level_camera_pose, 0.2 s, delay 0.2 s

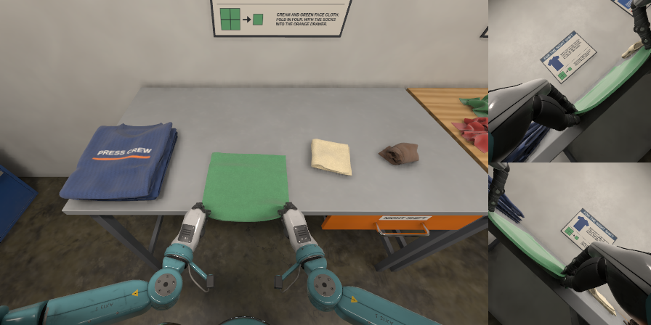R 114 564 294, -12 69 71, -12 -72 68, 0, tips 15 40 125, 22 50 126, 4 49 125. L -113 563 295, 13 70 71, -12 72 -68, 0, tips 16 -38 125, 21 -49 125, 3 -47 125. Base. Head 0 49. Camera 1398, 0 75 66, 100 0 0
R529641324488569571488428568000t500500500i500500500m500500500 L472641324513570571488572432000t500500500i500500500m500500500 B500500500 E500500

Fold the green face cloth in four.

R529639324488571570488429570000t506540477i496472485m502486492 L472638325513571570488571430000t504460477i496527484m503513492
